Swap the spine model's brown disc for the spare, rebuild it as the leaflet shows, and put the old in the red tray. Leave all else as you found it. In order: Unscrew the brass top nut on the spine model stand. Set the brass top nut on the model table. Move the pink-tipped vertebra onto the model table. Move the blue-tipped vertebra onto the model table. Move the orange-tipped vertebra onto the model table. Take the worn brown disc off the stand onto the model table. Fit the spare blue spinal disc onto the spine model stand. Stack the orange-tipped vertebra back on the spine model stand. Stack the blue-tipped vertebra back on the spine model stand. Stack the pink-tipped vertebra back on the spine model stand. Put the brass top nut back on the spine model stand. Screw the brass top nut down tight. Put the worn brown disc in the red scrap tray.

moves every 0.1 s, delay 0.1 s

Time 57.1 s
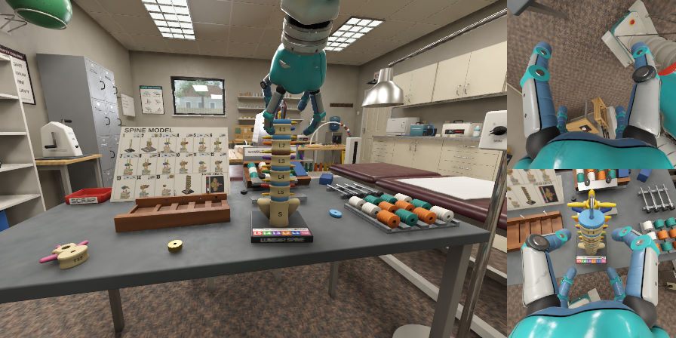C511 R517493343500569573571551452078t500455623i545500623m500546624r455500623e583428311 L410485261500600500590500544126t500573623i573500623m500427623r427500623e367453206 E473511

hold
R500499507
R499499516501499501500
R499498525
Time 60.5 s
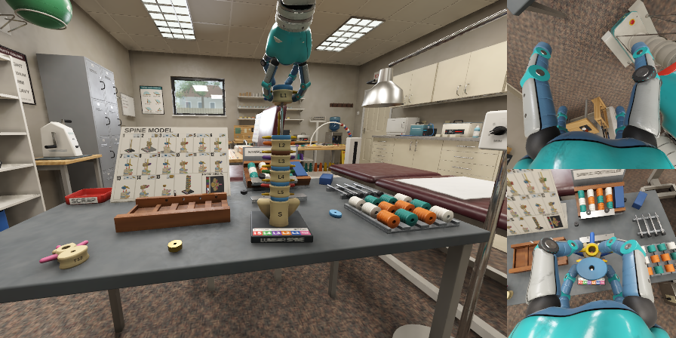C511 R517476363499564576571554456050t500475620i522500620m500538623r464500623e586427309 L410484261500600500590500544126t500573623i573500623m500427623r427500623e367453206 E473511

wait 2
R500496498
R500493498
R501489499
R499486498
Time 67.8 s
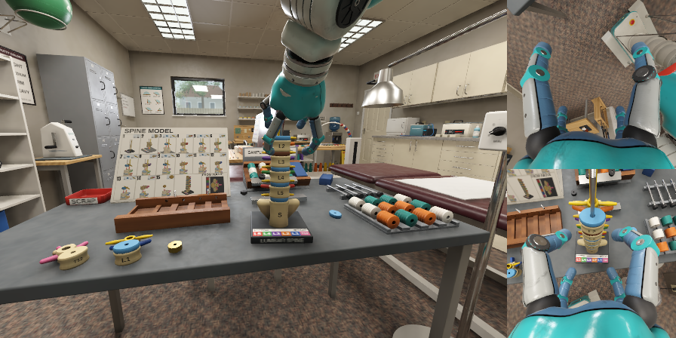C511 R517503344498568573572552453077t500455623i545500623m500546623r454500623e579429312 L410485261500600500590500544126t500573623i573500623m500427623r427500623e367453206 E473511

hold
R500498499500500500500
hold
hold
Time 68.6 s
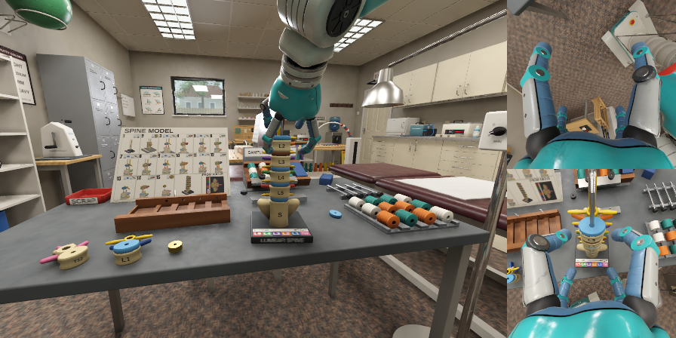C511 R517502350499568573571552453077t500455623i545500623m500546623r454500623e580430313 L410485261500600500590500544126t500573623i573500623m500427623r427500623e367453206 E473511

R499498530
R499498526500500500500e499503502
R500499520
R500498514
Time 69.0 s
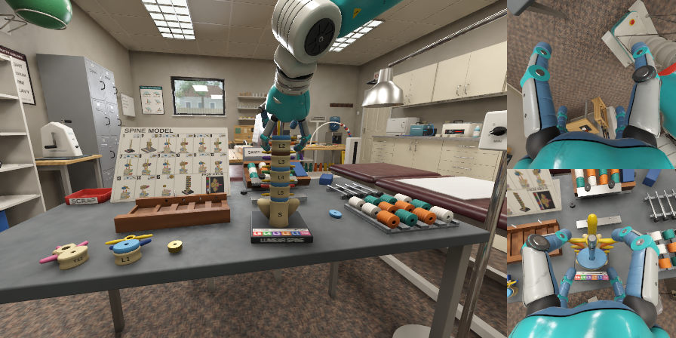C511 R516502362499568573571552453077t500455623i545500623m500546623r454500623e580432315 L410485261500600500590500544126t500573623i573500623m500427623r427500623e367453206 E473511

R500499507
R500498502
hold
hold
R501500499t500504500i496500500m500496500r504500500
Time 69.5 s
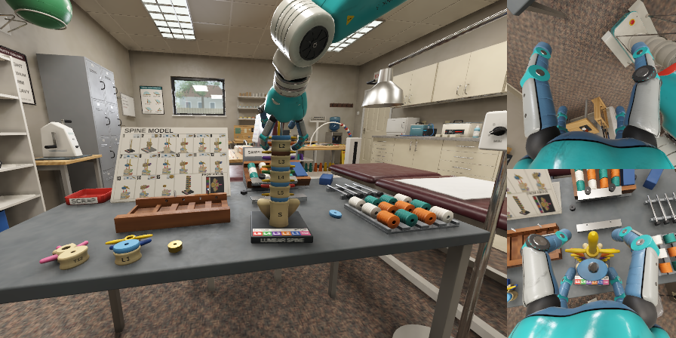C511 R516502364499568573571552453077t500455623i545500623m500546623r454500623e580433315 L410485261500600500590500544126t500573623i573500623m500427623r427500623e367453206 E473511

R502501498t500512500i488500500m500488500r512500500
Rt500512500i488500500m500488500r512500500
Rt500512500i488500500m500488500r512500500
Rt500500499i499500500m500497499r502500500
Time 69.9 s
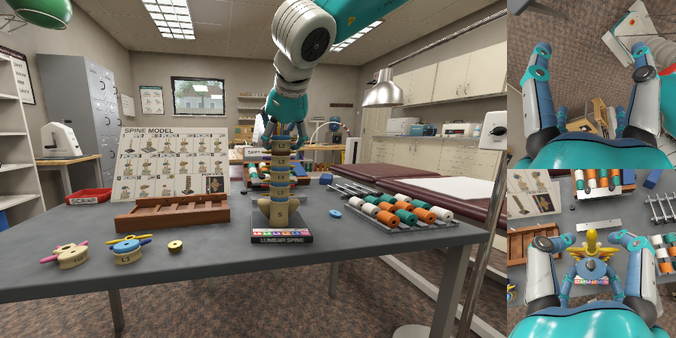C511 R517503364499568573571552453058t500468623i534500623m500539624r461500623e580433315 L410485261500600500590500544126t500573623i573500623m500427623r427500623e367453206 E473511

Rt500501499i496500499m500492498r508500499
Rt500504498i492500497m500486496r513500497
R500497500t500507498i489500496m500484496r516500496
R500490499i492500497
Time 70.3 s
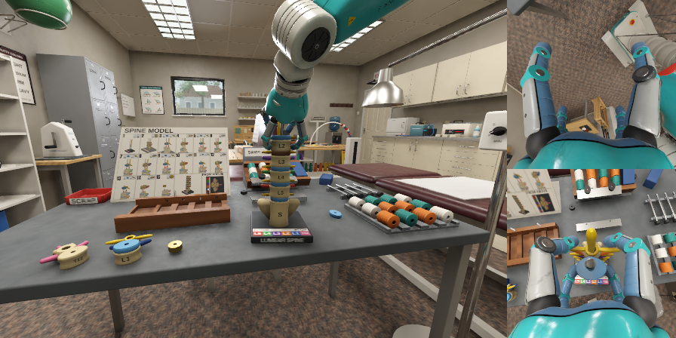C511 R517503364499568573571552453053t500472621i526500621m500538623r462500623e580433315 L410485261500600500590500544126t500573623i573500623m500427623r427500623e367453206 E473511

R500482499501500500500
R500475499502500500500i499500500
R501472499502500500500
R501470499502500500500e504489490
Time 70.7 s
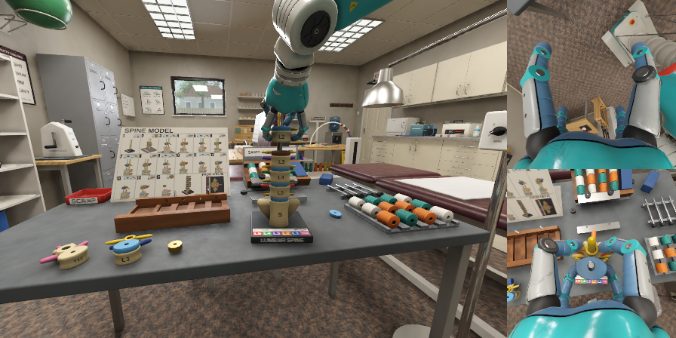C511 R517494363498567575571553454051t500474621i523500620m500538623r462500623e583430312 L410485261500600500590500544126t500573623i573500623m500427623r427500623e367453206 E473511

R501470499
R500471499502500500500
R500472499
R500476499
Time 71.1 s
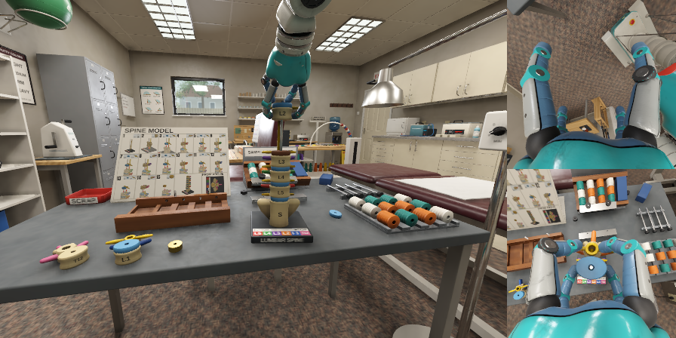C511 R517483363498565576571554455051t500474621i523500620m500538623r462500623e585426308 L410485261500600500590500544126t500573623i573500623m500427623r427500623e367453206 E473511

R500481499
R501489499
hold
hold
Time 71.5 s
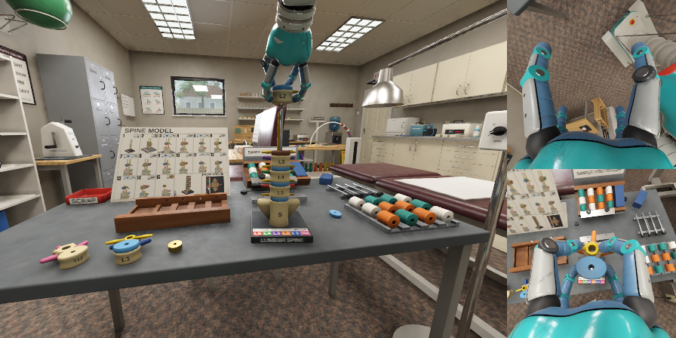C511 R517477363498565576571554455051t500474621i523500620m500538623r462500623e586425307 L410485261500600500590500544126t500573623i573500623m500427623r427500623e367453206 E473511

hold
hold
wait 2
R500496499
R500493498
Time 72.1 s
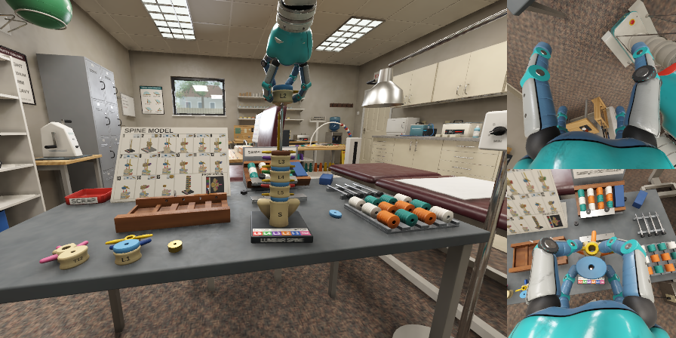C511 R517477363498565576571554455051t500474621i523500620m500538623r462500623e586425307 L410485261500600500590500544126t500573623i573500623m500427623r427500623e367453206 E473511

R500489498
R498486498
R487485493e487490496
R474487487
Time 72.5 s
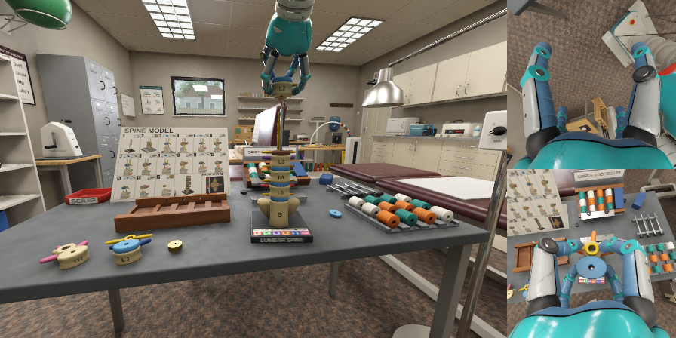C511 R514472362498565576571554455051t500474621i523500620m500538623r462500623e584423306 L410485261500600500590500544126t500573623i573500623m500427623r427500623e367453206 E473511

R461492481
R454498478500501500500
R452503477e450492497
R453509477e450495496
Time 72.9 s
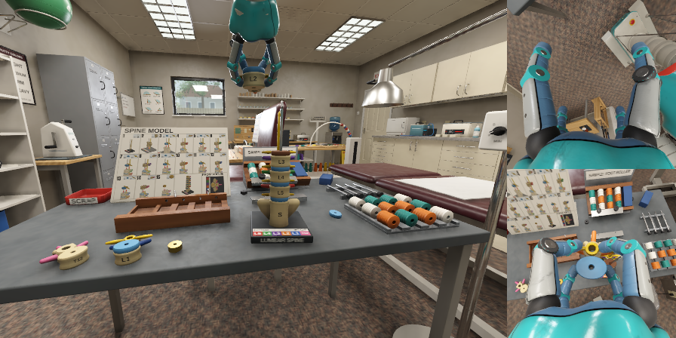C511 R495471354499565576571554455051t500474621i523500620m500538623r462500623e565419306 L410485261500600500590500544126t500573623i573500623m500427623r427500623e367453206 E473511

R464523482500502500500
R476538487500504500500
R487548493500505500500
R494552497500505501500
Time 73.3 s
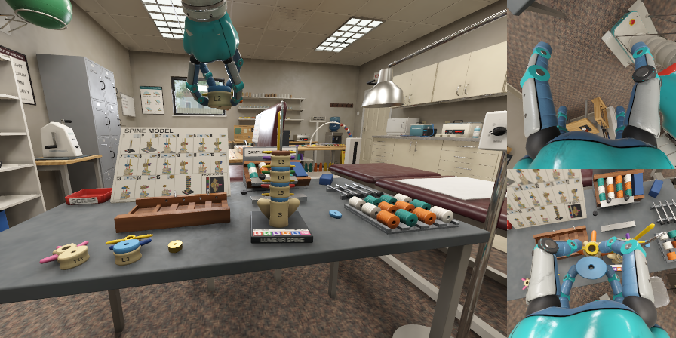C511 R484486348504565576569553451050t500474621i523500620m500538623r462500623e548423307 L410485261500600500590500544126t500573623i573500623m500427623r427500623e367453206 E473511

R498554498500505501500e475522510
R498554497499505500500e474524509
R498552497499505500500e474527509
R498552498500505500500
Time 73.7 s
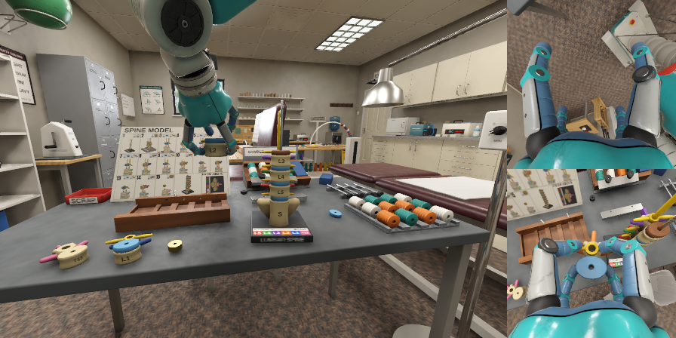C511 R483510348509565575565553445050t500474621i523500620m500538623r462500623e536433312 L410484261500600500590500544126t500573623i573500623m500427623r427500623e367453206 E473511

R498552498500505500500
R498552497500505500500
R498549498500503501500
R499547498500502501500
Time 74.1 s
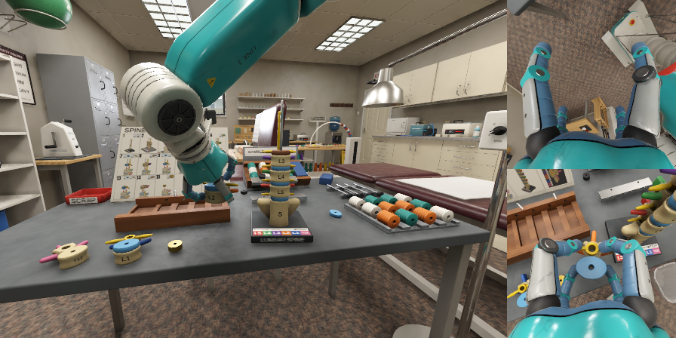C511 R482535347515565574560554441050t500474621i523500620m500538623r462500623e526449315 L410484261500600500590500544126t500573623i573500623m500427623r427500623e367453206 E473511

R500542499e485531502
R500538498e488528501
R500529499e492523501
R500520499e496516501
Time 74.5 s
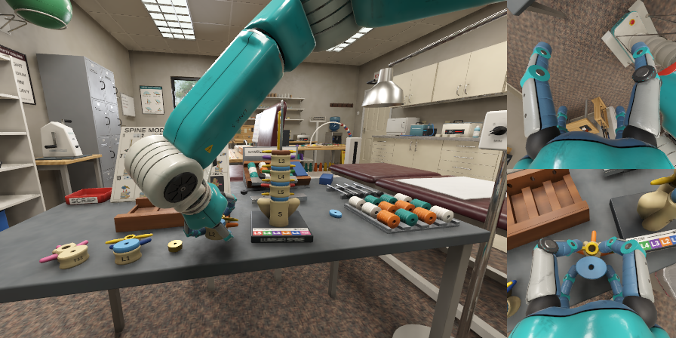C511 R481550347515565574560554441050t500474621i523500620m500538623r462500623e521462316 L410485261500600500590500544126t500573623i573500623m500427623r427500623e367453206 E473511

R501512499e496512500
R501508499e498507500 Le500498498
hold
hold
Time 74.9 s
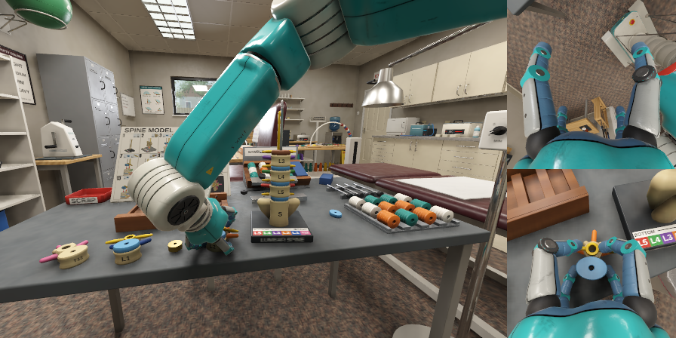C511 R481554347515565574560554441050t500474621i523500620m500538623r463500623e520465316 L410485261500600500590500544126t500573623i573500623m500427623r427500623e367452206 E473511

R500501499
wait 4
Rt500499500
Rt500495501i505500501m500491498r509500498
Rt500487502i515500503m500501500r499500500
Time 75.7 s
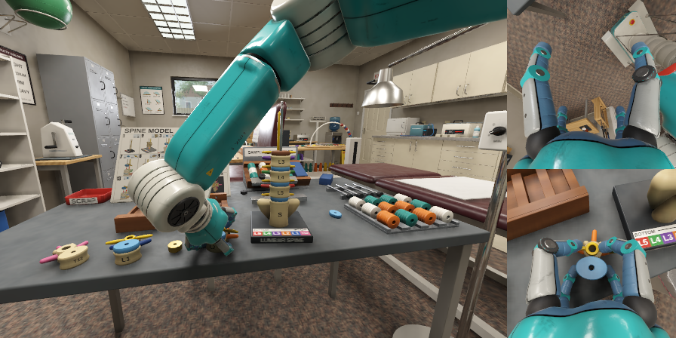C511 R481554347515565574560554441051t500473621i523500620m500538623r463500623e520465316 L410485261500600500590500544126t500573623i573500623m500427623r427500623e367452206 E473511

Rt500483502i521500503m500507500r493500500
Ri518500502m500507500r492500500
Rt500492501m500508501r493500501
Rm500508500r492500500
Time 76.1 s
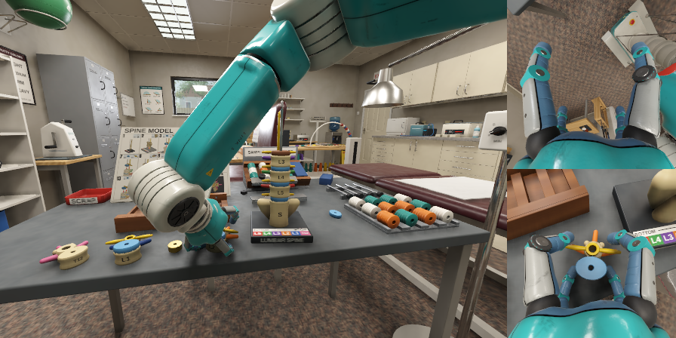C511 R481554347515565574560554441070t500457623i542500623m500540623r459500623e520465316 L410485261500600500590500544126t500573623i573500623m500427623r427500623e367452206 E473511

Rm500509500
R501499499m500510500r491500500
R501493499m500510501r491500501
R501484499m500510501
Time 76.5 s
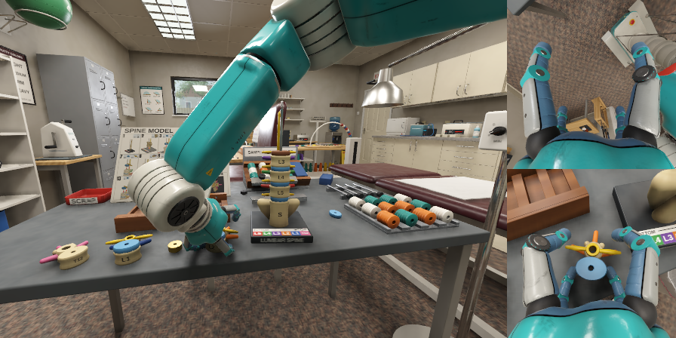C511 R481554347515565574560554441076t500454623i545500623m500543623r456500623e520464316 L410485261500600500590500544126t500573623i573500623m500427623r427500623e367452206 E473511

R500475499m500506500r497500500
R500469499m500497500r503500500
R501462498499499500500m500495500r504500500
R502455497499498500500m500495500r504500500
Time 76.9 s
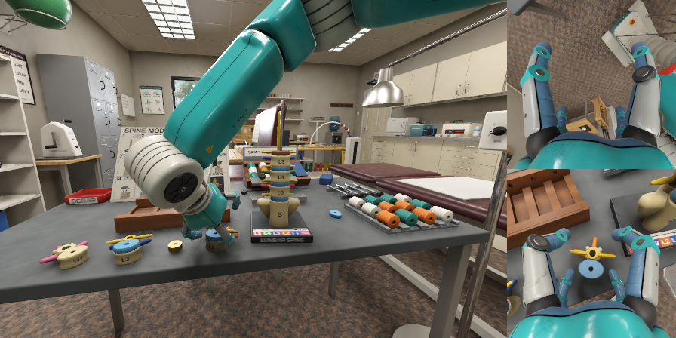C511 R481543347515566574560554441081t500454623i545500623m500549623r452500623e524455316 L410485261500600500590500544126t500573623i573500623m500427623r427500623e367452206 E473511

R505452491497494500500e520460495
R508453485496490500500
R514455483495489500500m500499500
R521459485495490500500
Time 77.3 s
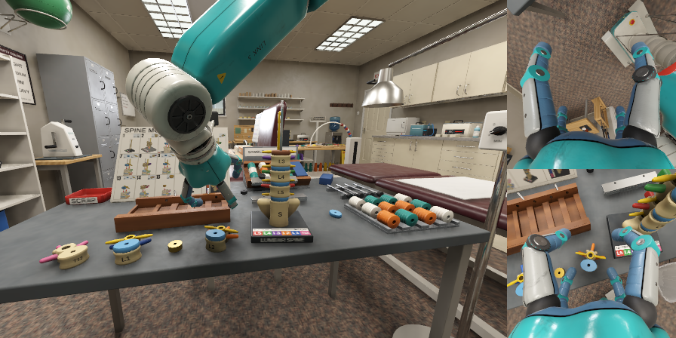C511 R485521341505570571567551446078t500454623i545500623m500546623r455500623e536437314 L410485261500600500590500544126t500573623i573500623m500427623r427500623e367452206 E473511

R531467491497492500500
R540475496498495500500
R546482500e550484497
R548487502
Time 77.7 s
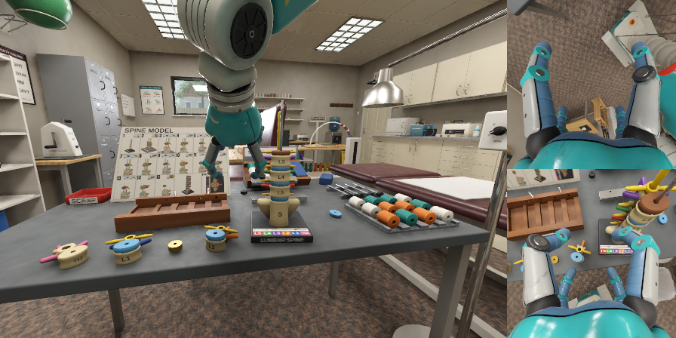C511 R498511339498572569571549450078t500454623i545500623m500546623r455500623e558428313 L410485261500600500590500544126t500573623i573500623m500427623r427500623e367452206 E473511

R544489505
R538490508
R525493512
R510496513
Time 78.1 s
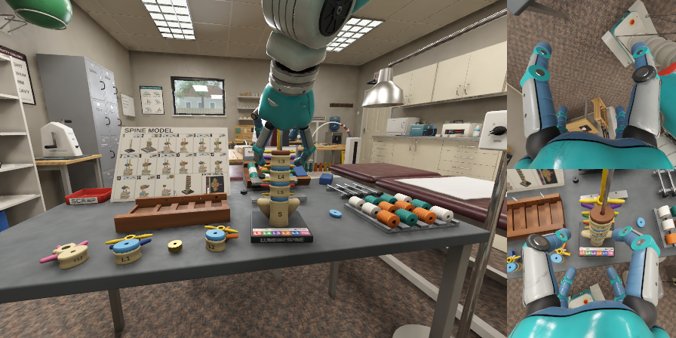C511 R516506342498573569571549450078t500454623i545500623m500546623r455500623e576427312 L410484261500600500590500544126t500573623i573500623m500427623r427500623e367452206 E473511

R503498509e502499499
Re498498499
hold
R500499499
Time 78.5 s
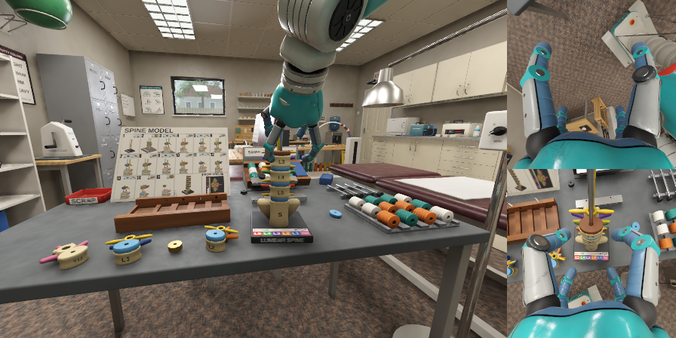C511 R517507344499573569571549450078t500454623i545500623m500546623r455500623e577427312 L410485261500600500590500544126t500573623i573500623m500427623r427500623e367452206 E473511

hold
hold
R500498507
R499498516
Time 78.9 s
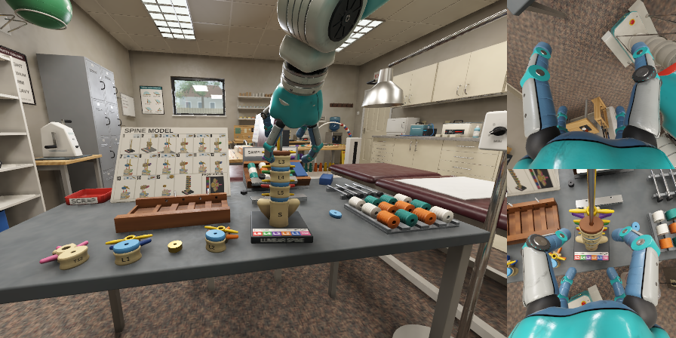C511 R517507346499573569571549450078t500454623i545500623m500546623r455500623e577428312 L410485261500600500590500544126t500573623i573500623m500427623r427500623e367452206 E473511

R499498525
R499499530501500500500
R500499529
R500498526e498505503
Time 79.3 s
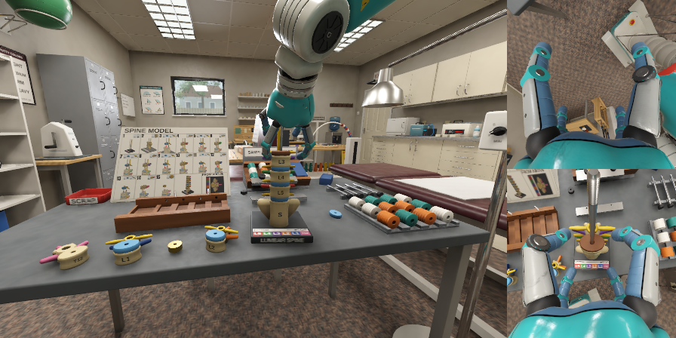C511 R516507358499572569571549450078t500454623i545500623m500546623r455500623e578431314 L410485261500600500590500544126t500573623i573500623m500427623r427500623e367452206 E473511

R500498521e497502501
R500498515
R500498507
hold
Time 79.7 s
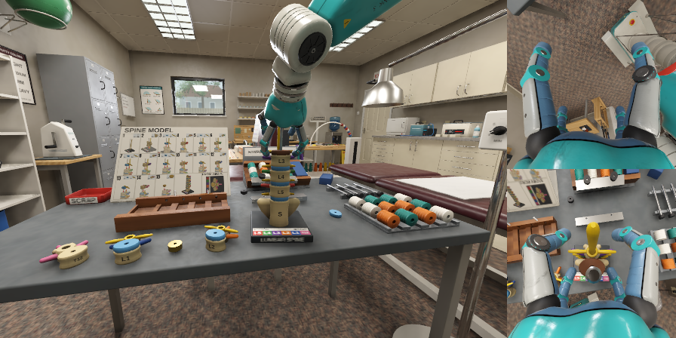C511 R517506365499572569571549450078t500454623i545500623m500546623r455500623e578431314 L410484261500600500590500544126t500573623i573500623m500427623r427500623e367452206 E473511

hold
R500499499500499500500t500504500i496500500m500496500r504500500
Rt500508500i493500500m500493500r507500500e504505503
R500499500500499500500t500504499r506500499
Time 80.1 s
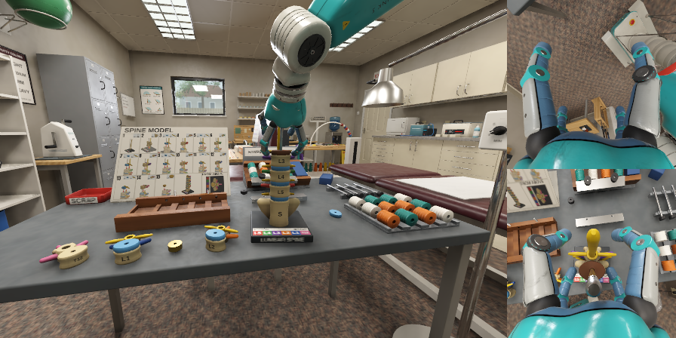C511 R516506365498572569572549451068t500459623i541500623m500541623r459500623e578432315 L410485261500600500590500544126t500573623i573500623m500427623r427500623e367452206 E473511

Rt500502500i497500500m500497500r503500500e504507504
R500499499t500505500i495500500m500495500r505500500
Rt500505500m500495500
Rt500501500i498500500m500498500r502500500
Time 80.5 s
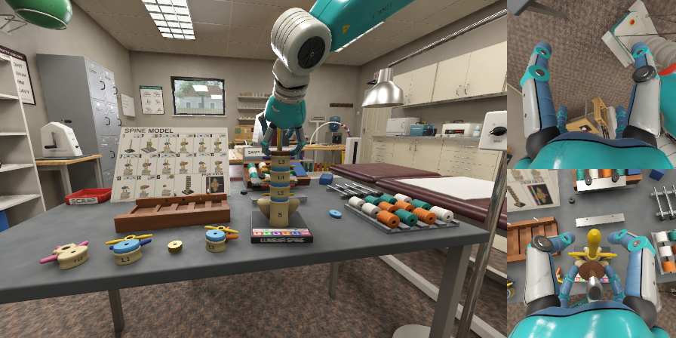C511 R516507365498572569572549451061t500463623i537500623m500538623r462500623e579434316 L410485261500600500590500544126t500573623i573500623m500427623r427500623e367452206 E473511

R501497499t500503499i494500499m500493499r506500499
R501490499t500506498i489500497m500488497r512500497
R500481499t500509498i487500497m500485496r515500497
R500474499t500509498i487500497m500483496r517500496
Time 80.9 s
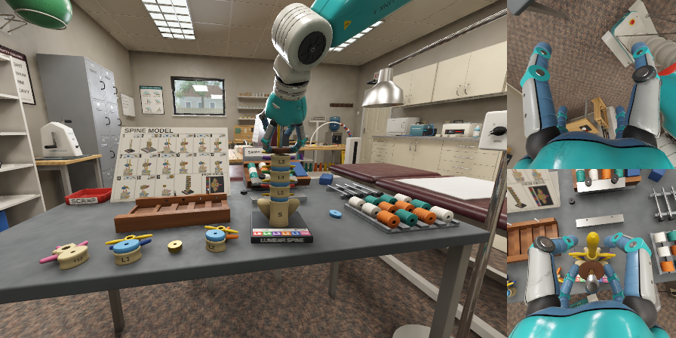C511 R516503365498572569572549451053t500469622i527500621m500535623r465500623e581433315 L410485261500600500590500544126t500573623i573500623m500427623r427500623e367452206 E473511

R500469499t500496501i507500502m500499500r500500501
R501468499t500493502i511500503
R500468499
R500468500m500498500r502500500e503489490
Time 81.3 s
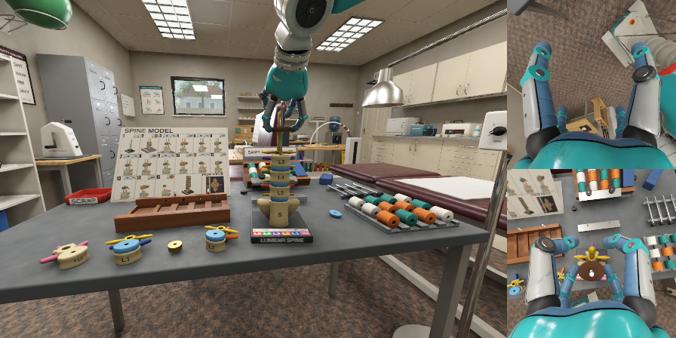C511 R516488365498572569572549451058t500465623i534500623m500537623r463500624e584429311 L410485261500600500590500544126t500573623i573500623m500427623r427500623e367452206 E473511

R500469499
R500472499m500497500r503500499
R501475499m500496500r503500499
R501475499r503500499
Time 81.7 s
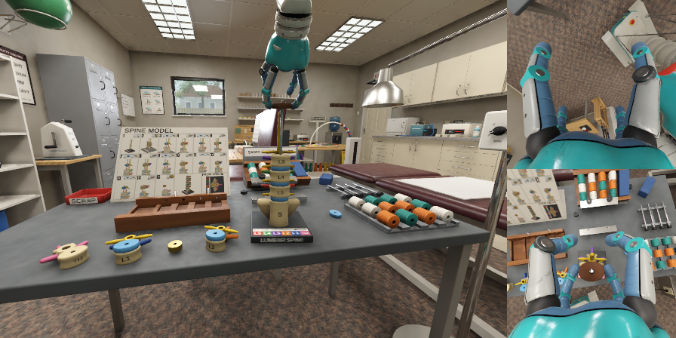C511 R516477365498572569572549451058t500465623i535500623m500537624r464500623e585425308 L410485261500600500590500544126t500573623i573500623m500427623r427500623e367452206 E473511

R505476499m500496500r504500499
R521483499m500496499
R538492500m500495499
R549496500e543513486
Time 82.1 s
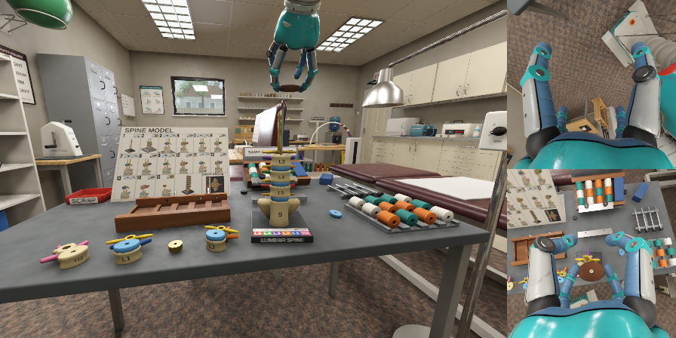C511 R525472365498573569572549451057t500465623i535500623m500536623r464500623e594426304 L410485261500600500590500544126t500573623i573500623m500427623r427500623e367452206 E473511

R552499500501501499500r504500499
R550508500500502499500m500495499
R546519500500504500500r505500499
R535532500500506500500
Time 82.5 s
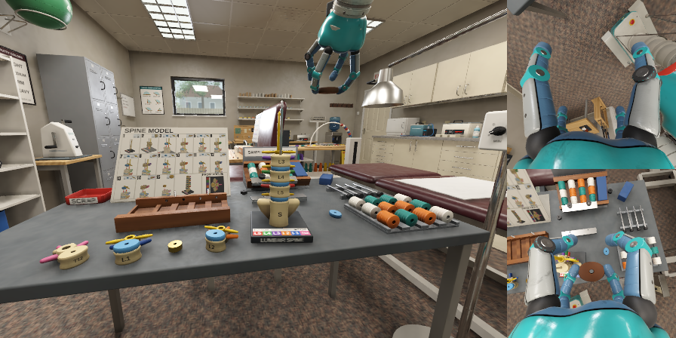C511 R548478364500572569570549448057t500465623i535500623m500536623r464500623e612436298 L410485261500600500590500544126t500573623i573500623m500427623r427500623e367452206 E473511

R523542499499507500500m500495499
R514547499499508500500m500494499
R511550499499508500500
R510550499499508500500e497512512
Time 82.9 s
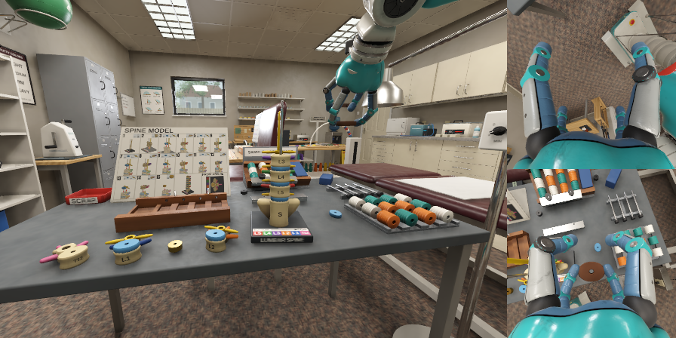C511 R555499364509573568564548440057t500465623i535500623m500535623r464500623e615442300 L410485261500600500590500544126t500573623i573500623m500427623r427500623e367452206 E473511

R510550499500508500500r506500500e494515515
R510550499500508501500e491512515
R510550499499508501500e490513516
R510550498499508500500r506500499e489517518
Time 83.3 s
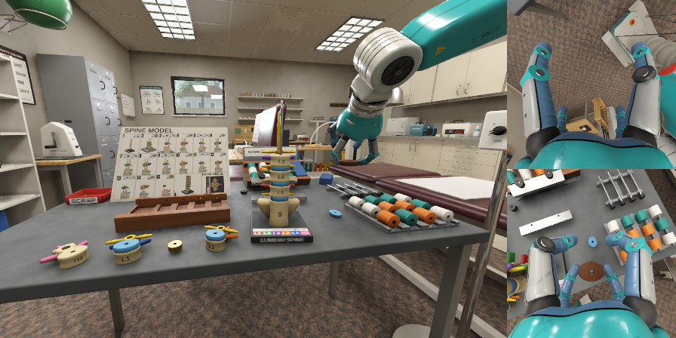C511 R559521364517574565556548432057t500465623i535500623m500535623r464500624e611448307 L410485261500600500590500544126t500573623i573500623m500427623r427500623e367452206 E473511

R509549499499507500500e488516518
R507547499500505501500
R504543499500503501500r507500498
R503541498500502500500
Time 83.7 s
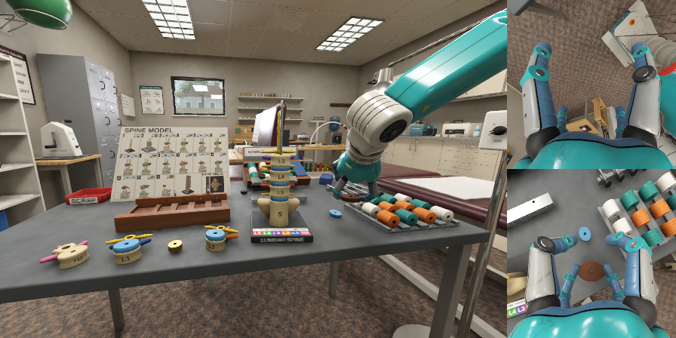C511 R562542364521574564550548428057t500465623i535500623m500535623r465500623e606456314 L410484261500600500590500544126t500573623i573500623m500427623r427500623e367452206 E473511

R501536499m500494498
R500527499e487513511
R500519499m500493498
R500512499
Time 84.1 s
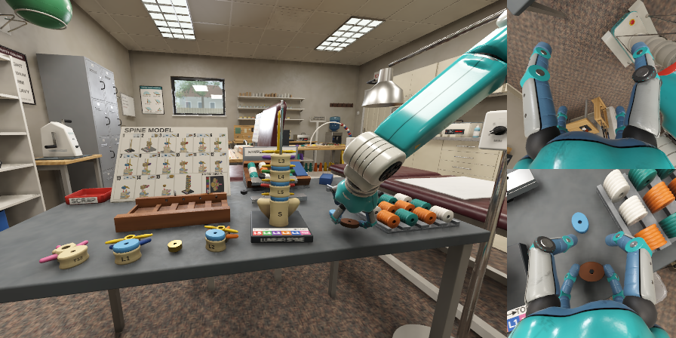C511 R562552364522574564550548428057t500465623i535500623m500535623r465500623e600462319 L410484261500600500590500544126t500573623i573500623m500427623r427500623e367452206 E473511

R500507500m500493499
R500503500
R500500499
hold
